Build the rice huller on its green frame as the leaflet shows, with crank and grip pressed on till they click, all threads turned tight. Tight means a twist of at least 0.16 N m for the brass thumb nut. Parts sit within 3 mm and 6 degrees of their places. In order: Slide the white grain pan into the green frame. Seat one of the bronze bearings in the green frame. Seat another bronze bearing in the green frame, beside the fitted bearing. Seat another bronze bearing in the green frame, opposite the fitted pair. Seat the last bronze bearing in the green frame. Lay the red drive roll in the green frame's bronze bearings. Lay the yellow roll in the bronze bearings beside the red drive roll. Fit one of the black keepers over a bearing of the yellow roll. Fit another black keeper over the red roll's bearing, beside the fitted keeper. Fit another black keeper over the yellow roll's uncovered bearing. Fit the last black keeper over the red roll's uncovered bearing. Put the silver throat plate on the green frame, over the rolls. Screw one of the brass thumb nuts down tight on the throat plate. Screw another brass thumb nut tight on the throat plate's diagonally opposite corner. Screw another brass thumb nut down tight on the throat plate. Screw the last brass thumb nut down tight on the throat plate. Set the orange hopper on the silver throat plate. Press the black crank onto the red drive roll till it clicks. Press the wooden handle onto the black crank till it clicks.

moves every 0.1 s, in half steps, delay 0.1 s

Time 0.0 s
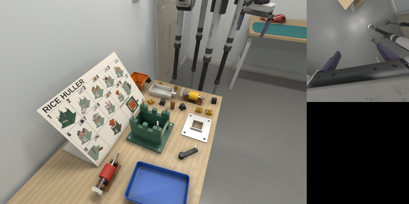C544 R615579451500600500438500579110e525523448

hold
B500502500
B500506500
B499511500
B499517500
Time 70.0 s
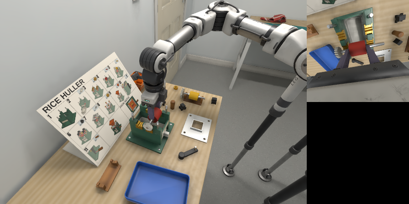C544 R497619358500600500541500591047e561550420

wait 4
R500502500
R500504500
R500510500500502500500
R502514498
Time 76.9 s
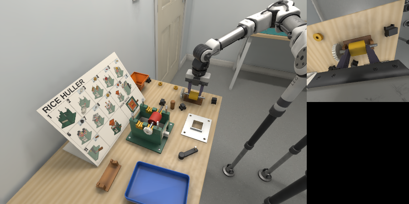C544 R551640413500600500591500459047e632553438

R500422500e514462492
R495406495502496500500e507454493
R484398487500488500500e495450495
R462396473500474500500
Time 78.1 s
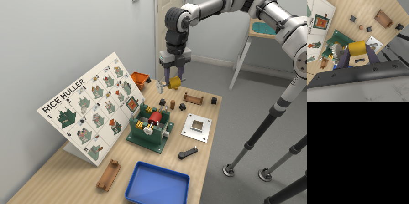C544 R509601380501600500583499556047e586538432

R395500417500428502500
R405500423500434502500
R416500435500442502500
R439504456500458502500
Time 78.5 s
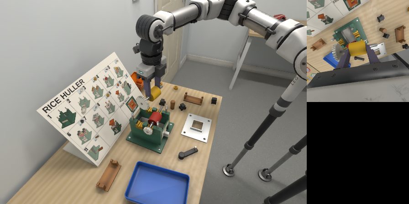C544 R492601366501600500553499585047e563541421

R462510473500474502500
R482528488500488502500
R494548497
R500568502500500500500
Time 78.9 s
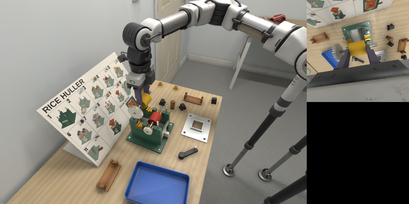C544 R487606363500600500542500591047e558545417

R502574500
R502560500
R502538500
R500516500
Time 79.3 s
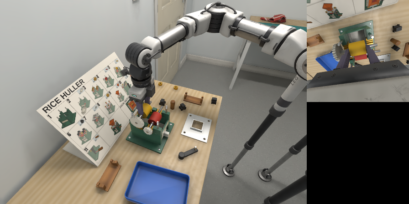C544 R487619363500600500542500591047e557551418

R500504500
hold
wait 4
R500500500
R500504500
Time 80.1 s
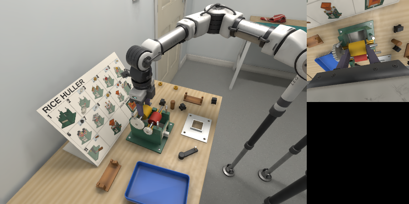C544 R487620363500600500543500590047e557551418

R500510500
R500514498502500498500
R502516498
R500518498500500500500
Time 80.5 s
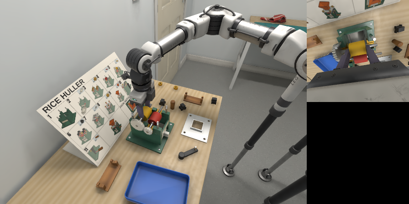C544 R487623363501600502543498590047e556552417

R500514500
R500510502
hold
hold
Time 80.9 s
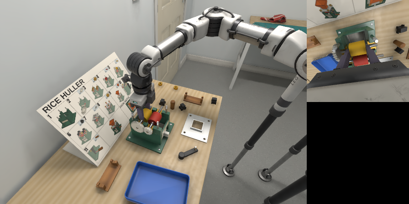C544 R487625363500600501543499590047e557554417

hold
R500500500500500500510
R500500500500500500508
hold
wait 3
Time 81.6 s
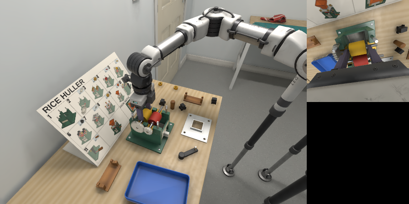C544 R487625363500600501543499590055e557554417

hold
R500490500
R500476500
R502454502500502500500
R505438507500506500500
R510440520500520500500
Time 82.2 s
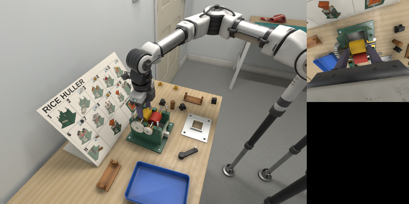C544 R487619363500600501543499590055e558550418

R519456540500538500486
R529478562500558500500
R538494580500576500500
R542508591500586500500
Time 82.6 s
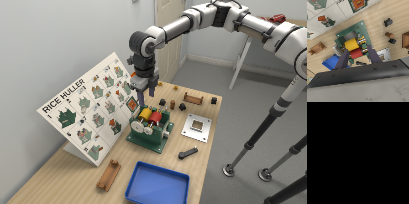C544 R492611373500600501569499572042e567545424

R545520596500590500500
R545542598500592500500
R545564596498590500500
R541584587498582500500
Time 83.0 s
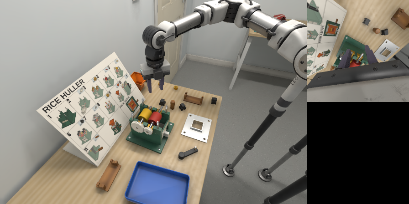C544 R501617392500600500599500516041e583547432

R533594573500570500500
R523592551502550500500
R514582531502530500500
R508560514500514500500
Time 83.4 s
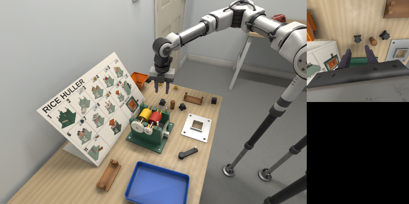C544 R508636406500600500596500471041e589555436

R503536505e502528502
R500516502
hold
hold
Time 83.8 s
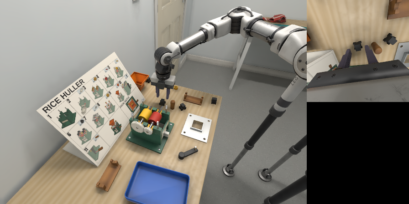C544 R508643407500600500595500468041e590559436

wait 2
R498506498
R498514498500502500500
R498526498
R498532500
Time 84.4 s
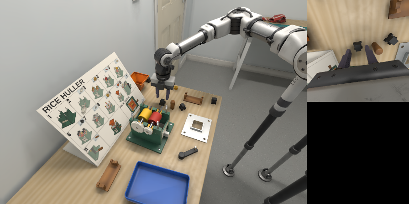C544 R508645407500600500594500467041e589560436

R500530498
R500522498
hold
hold
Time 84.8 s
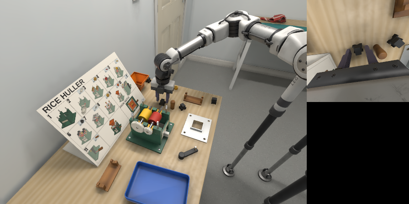C544 R508650406500600500594500467041e588563435

R500500500
R500500500500500500460
R500502500500500500460
R500502500500500500460
hold
R500500500500500500467
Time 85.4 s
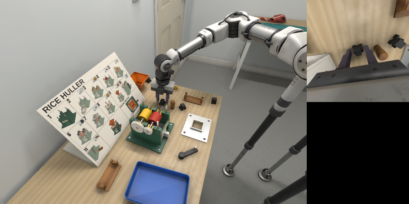C544 R508650406500600500594500467019e588563435

hold
hold
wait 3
R500488500
R498472498
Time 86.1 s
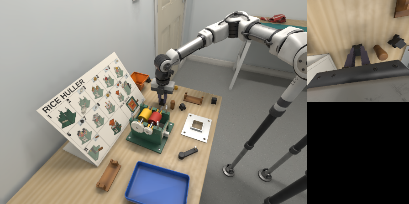C544 R508649406500600500594500467017e588563435

R494446489500502500500
R487424471
R474406442500504500500
R461400415500508500500
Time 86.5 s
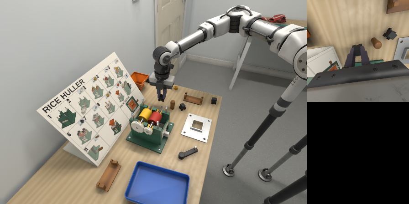C544 R505635401500600500594500465017e586555434

R453398393500508500500
R450398389500508500500
R455402402500508500500
R465412424500506500500
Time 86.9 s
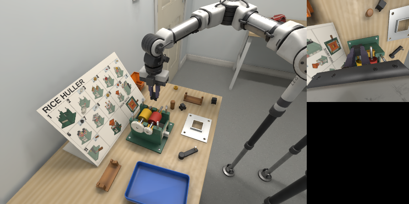C544 R495614379500600500592500460017e571544426

R480446454
R490486480
R497534495
R498560500
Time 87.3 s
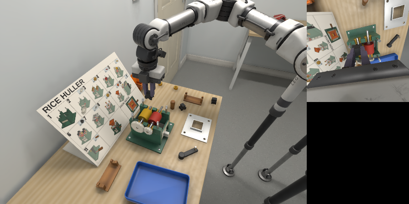C544 R492612373500600500591500459017e566542423

R500560500
R500540500
R502520498
hold
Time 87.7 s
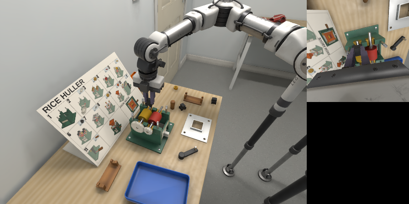C544 R492619373500600500591500459017e565547423

R500500500
hold
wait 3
R500504500502502498500
R498510500
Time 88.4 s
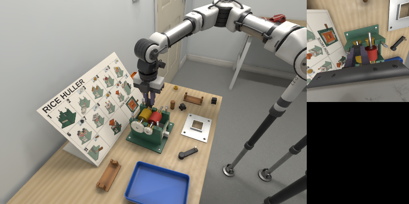C544 R492619373500600501591500458017e565547423

R498516500502502498500
R498520500
R498520500502500500500
R500516500
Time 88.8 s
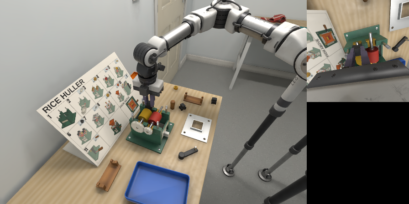C544 R492623373501600503591501458017e564548422

R500510500
hold
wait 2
R500500500500500500510
R500500500500500500507
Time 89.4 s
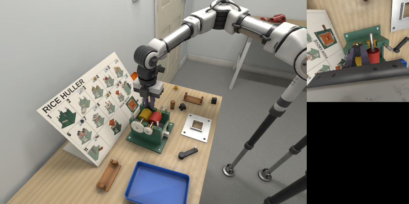C544 R492624373501600502591501458017e564549422

hold
hold
hold
hold
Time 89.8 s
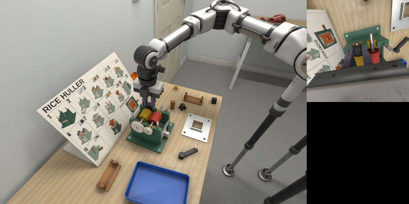C544 R492624373501600502591501458024e564549422

R500494500
R500484500
R500464500
R500444500
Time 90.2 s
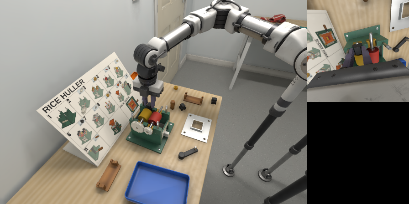C544 R492619373500600502591501458024e564547422

R504434503
R507440503500496500500
R522458514500486500518
R544480527498474500500
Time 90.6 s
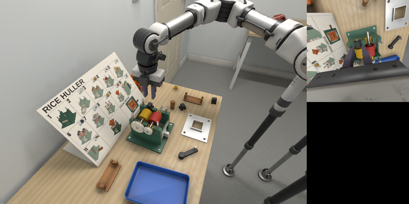C544 R494609374500600502592501462024e567541423

R569502544498460500500e573510544
R591522556498446500500
R604546562498438500500
R612568566498434500500
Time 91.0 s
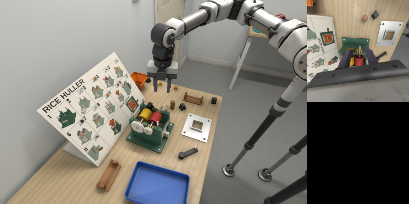C544 R511613384499600501600501496042e586544433

R607586561498438500500
R594594554498444498500
R571594542500456498500
R547588529500472498500
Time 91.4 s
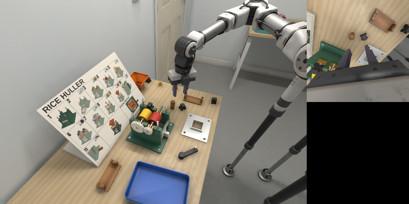C544 R532633396500600500593500538042e607553439

R526572515500486500500
R509548506500494500500
R502526502
hold
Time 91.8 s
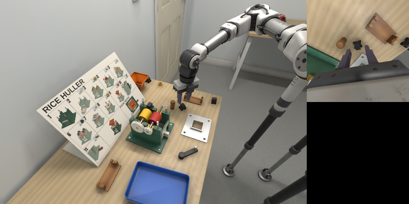C544 R534642397500600500591500542042e610558439

hold
hold
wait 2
R500506498
R500516498
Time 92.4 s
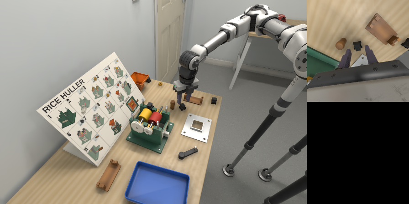C544 R534643397500600500591500541042e609558439

R498526498
R498532498500498500500
R500530500
R500522500
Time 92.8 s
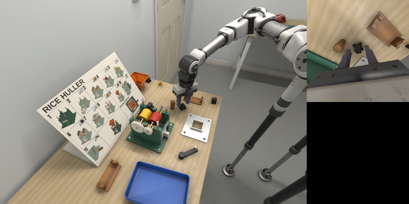C544 R534649397500600500591500542042e608561439

R500512500
hold
hold
R500500500500500500460
R500500500500500500460
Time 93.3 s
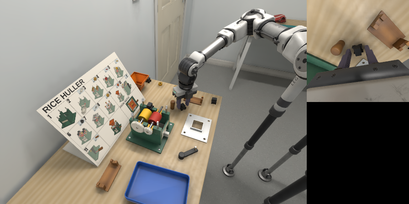C544 R534650397500600500591500542041e608562439

R500500500500500500460
R500500500500500500465
hold
hold
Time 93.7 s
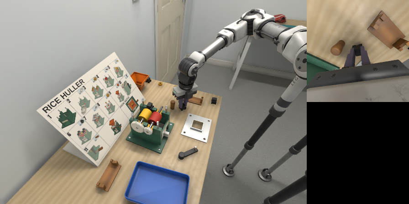C544 R534650397500600500591500542017e608562439

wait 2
R500490500
R500476500
R498452498500502500500e506480501
R495432495500504500500
R481416482500514500500
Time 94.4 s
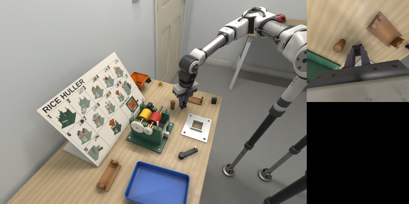C544 R534643397500600500591500541017e609558439

R464408467500528500500
R443404447500546498500
R425404431500560498500
R411408420500568500500
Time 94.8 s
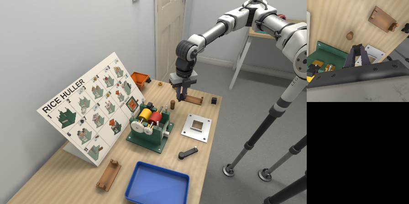C544 R525624389500600500598500518017e596549437

R410414416500570500500
R419430424500564502500
R433452436500554502500
R455486459500538500500
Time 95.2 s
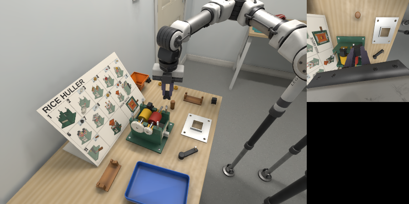C544 R506607371500600500595500468017e575541428

R474518477500522500500
R488546490500510502500
R496558497
R500552500
